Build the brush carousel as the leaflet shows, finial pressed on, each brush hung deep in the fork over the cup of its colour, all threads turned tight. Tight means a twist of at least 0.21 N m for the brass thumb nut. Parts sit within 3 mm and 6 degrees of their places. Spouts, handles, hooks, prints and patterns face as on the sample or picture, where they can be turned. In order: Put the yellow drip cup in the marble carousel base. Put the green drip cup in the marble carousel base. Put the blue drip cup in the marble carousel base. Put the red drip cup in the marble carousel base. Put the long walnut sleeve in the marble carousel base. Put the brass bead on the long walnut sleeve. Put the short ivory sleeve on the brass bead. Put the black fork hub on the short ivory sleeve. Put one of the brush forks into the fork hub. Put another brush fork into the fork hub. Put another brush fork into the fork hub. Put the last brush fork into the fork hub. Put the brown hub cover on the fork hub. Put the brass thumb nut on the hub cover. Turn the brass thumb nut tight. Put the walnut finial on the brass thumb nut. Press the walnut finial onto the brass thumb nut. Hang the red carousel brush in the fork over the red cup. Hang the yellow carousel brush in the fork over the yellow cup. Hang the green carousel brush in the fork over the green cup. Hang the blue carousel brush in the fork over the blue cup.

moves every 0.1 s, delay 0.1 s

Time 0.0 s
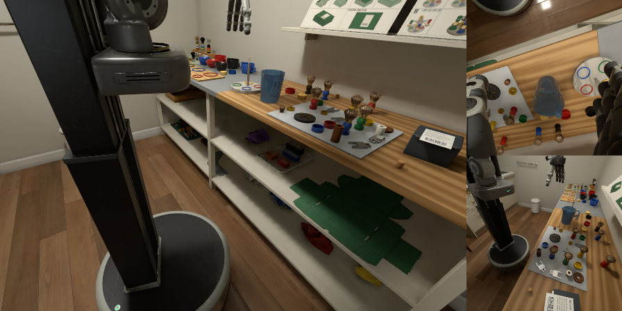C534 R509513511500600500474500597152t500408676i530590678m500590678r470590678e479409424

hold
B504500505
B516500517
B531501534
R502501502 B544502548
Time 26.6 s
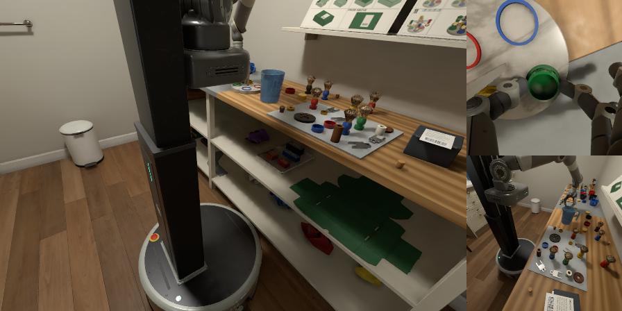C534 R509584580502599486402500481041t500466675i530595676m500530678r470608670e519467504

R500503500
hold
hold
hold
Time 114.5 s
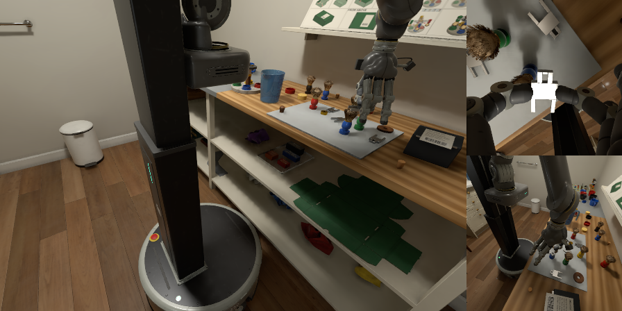C534 R612561430502600498488499401027t500473658i530599674m500525660r470600674e542421431

R470480550497485501500
R469490553497483501500
R468496554497483501500
R467499554497483500500
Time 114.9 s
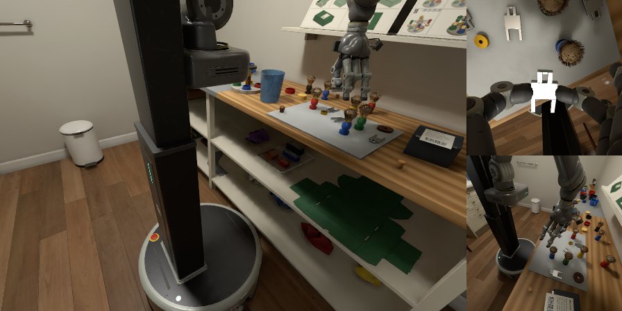C534 R598555452502600494512494401027t500473658i530596676m500524660r470595676e530414439

R467499554497483500500
R467499554497483501500i500499500r500499501e486498517
R468499554497483502500
R468499553497484502500
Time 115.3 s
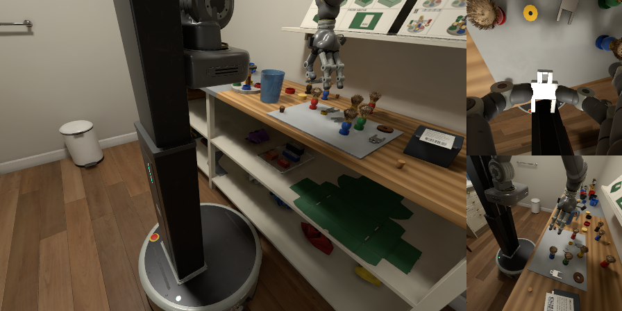C534 R583554476504599490538489408027t500473658i530595676m500524660r470595676e523413448

R467498554497484501500
R467498554497483501500
R467499553497483502500
R468499553497483502500
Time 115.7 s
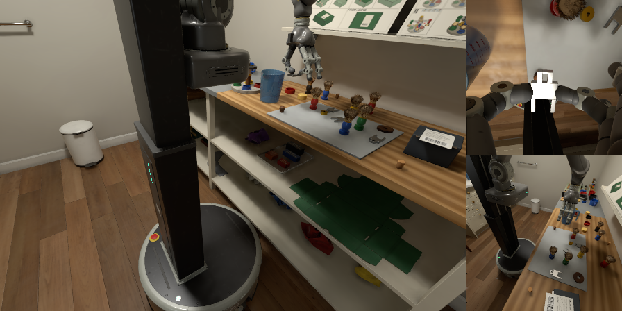C534 R568554499506599486560485421027t500473658i530595676m500524660r470595676e518415458

R468499554497483502500
R467499554497484502500
R467499553497484502500e497514526
R468499553497483502500
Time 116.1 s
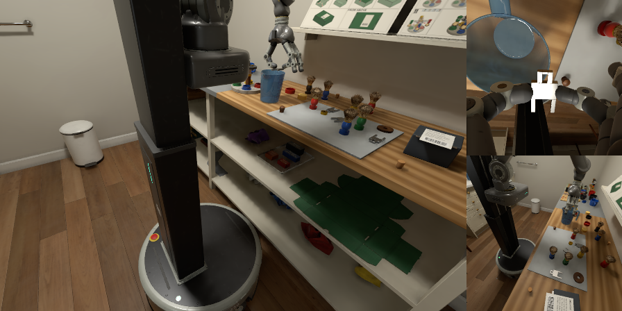C534 R553553523507598482578483440027t500473658i530595676m500524660r470594676e515420469

R468499553497483503500
R467499554497484503500
R467499554496484503500
R468499553496484503500
